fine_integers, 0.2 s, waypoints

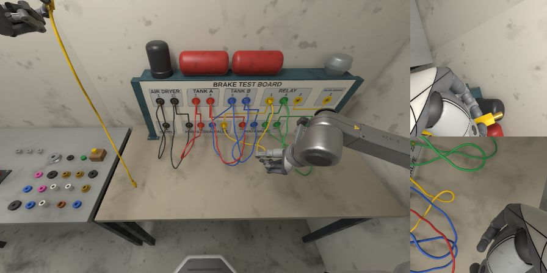R 465 -201 222, 44 70 -56, 0 -62 -78, 9, tips 17 33 122, 18 69 124, 7 47 80, -11 44 71. L 564 318 649, 65 -76 -9, -54 -54 65, 1, tips 18 -38 122, 19 -62 123, 7 -48 68, -11 -47 60. Base. Head -1 47. Camera 134 0 703, 68 -1 -73, -1 -100 0
46536,-20055,22175,-21966,2455,-5022,923,1677,3262,12166,1793,6894,12393,711,4716,7986,-1069,4380,7083,56358,31822,64929,18019,-1444,11636,54,1762,-3821,12232,1917,-6154,12318,713,-4836,6763,-1102,-4712,6020,0,0,0,-111,8212

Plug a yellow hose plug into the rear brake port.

46533,-20051,22178,-21960,2455,-5023,916,1713,3256,12170,1757,6876,12387,707,4728,8009,-1069,4375,7055,56357,31831,64936,18019,-1438,11629,0,2064,-5815,11402,2320,-4144,11105,714,-4839,6756,-1101,-4720,6022,23,-1,1,-111,8212
